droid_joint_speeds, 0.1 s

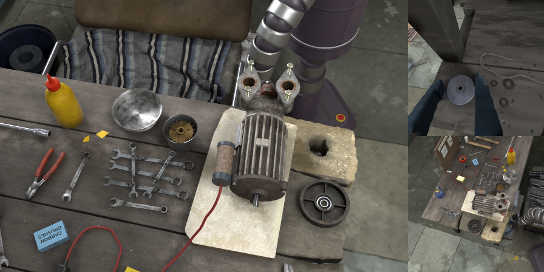R joints -42 37 7 16 136 14 3, 493 437 20, 26 61 -75, 95 -31 8, 87. Torso joints 287. Camera 856 1113 1656, -14 -49 -86, -94 35 -4

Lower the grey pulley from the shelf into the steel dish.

[0.01, 0.01, -0.01, -0.01, -0.01, -0.01, 0.02, 0.44, 0.000]
